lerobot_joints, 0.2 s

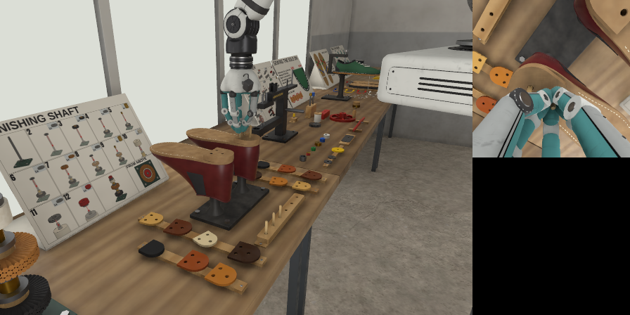R joints -21 39 106 6 36 12, 535 196 210, -3 5 -100, 100 7 -3, 3, tips 0 -8 147, 9 -2 151, 6 9 148, -6 7 148, -8 -2 149. Torso joints 836. Camera -109 771 464, 70 -61 -37, -66 -75 -1
{"j1.pos": -20.7, "j2.pos": 39.0, "j3.pos": 106.2, "j4.pos": 5.6, "j5.pos": 35.6, "j6.pos": 12.4, "grip.pos": 2, "thumb_x.pos": 0.0, "thumb_y.pos": -8.4, "thumb_z.pos": 147.4, "index_x.pos": 9.0, "index_y.pos": -2.5, "index_z.pos": 150.6, "middle_x.pos": 6.0, "middle_y.pos": 8.9, "middle_z.pos": 147.6, "ring_x.pos": -5.7, "ring_y.pos": 7.4, "ring_z.pos": 148.4, "little_x.pos": -7.9, "little_y.pos": -2.0, "little_z.pos": 148.9, "t1.pos": 835.6}

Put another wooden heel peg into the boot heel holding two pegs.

{"j1.pos": -20.6, "j2.pos": 39.3, "j3.pos": 106.2, "j4.pos": 5.6, "j5.pos": 35.3, "j6.pos": 12.3, "grip.pos": 0, "thumb_x.pos": 0.0, "thumb_y.pos": -4.3, "thumb_z.pos": 144.9, "index_x.pos": 1.2, "index_y.pos": 0.3, "index_z.pos": 146.7, "middle_x.pos": 3.3, "middle_y.pos": 4.9, "middle_z.pos": 145.2, "ring_x.pos": -1.4, "ring_y.pos": 0.5, "ring_z.pos": 144.0, "little_x.pos": -1.9, "little_y.pos": -1.2, "little_z.pos": 145.8, "t1.pos": 835.6}
